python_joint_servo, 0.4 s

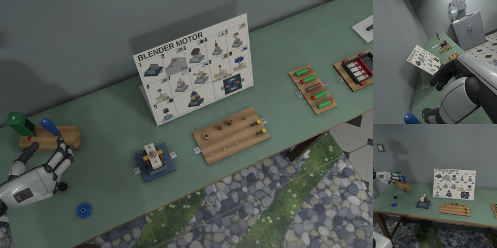R joints -46 36 95 137 -97 49, 677 249 1038, 87 -14 -47, -12 -99 7, 58, tips 21 27 177, 34 106 178, 9 106 177, -14 57 93, -30 55 84. Torso joints 527. Base. Camera 302 -98 1928, 39 -7 -92, -17 -99 0
arm.servo_j([-0.806, 0.635, 1.658, 2.395, -1.686, 0.856])
arm.gripper.move(0.058)
arm.move_thumb(0.021, 0.027, 0.177)
arm.move_index(0.034, 0.106, 0.178)
arm.move_middle(0.009, 0.106, 0.177)
arm.move_ring(-0.014, 0.057, 0.093)
arm.move_little(-0.030, 0.055, 0.084)
torso.move(0.527)
base.move(0.000, 0.000, 0.000)

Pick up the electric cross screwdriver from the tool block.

arm.servo_j([-0.872, 0.872, 1.288, 2.489, -1.803, 0.848])
arm.gripper.move(0.054)
arm.move_thumb(0.021, 0.028, 0.177)
arm.move_index(0.034, 0.105, 0.178)
arm.move_middle(0.009, 0.105, 0.178)
arm.move_ring(-0.014, 0.057, 0.094)
arm.move_little(-0.030, 0.056, 0.085)
